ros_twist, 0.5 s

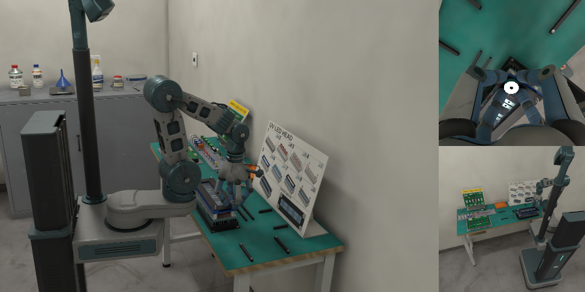R 419 34 100, 0 0 -100, -100 0 0, 31, tips 0 -25 158, 25 0 157, 0 25 157, -25 0 158. Base. Camera 92 -1200 792, 20 91 -36, 98 -20 3

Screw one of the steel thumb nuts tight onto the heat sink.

twist: {linear: {x: 0.001, y: 0.000, z: 0.000}, angular: {x: -0.01, y: 0.00, z: 0.17}}
gripper: {position: 0.030}
thumb: {thumb_x: 0.000, thumb_y: 0.000, thumb_z: 0.000}
index: {index_x: 0.000, index_y: 0.000, index_z: 0.000}
middle: {middle_x: 0.000, middle_y: 0.000, middle_z: 0.000}
ring: {ring_x: 0.000, ring_y: 0.000, ring_z: 0.000}
cmd_vel: {linear: {x: 0.000, y: 0.000}, angular: {z: 0.000}}
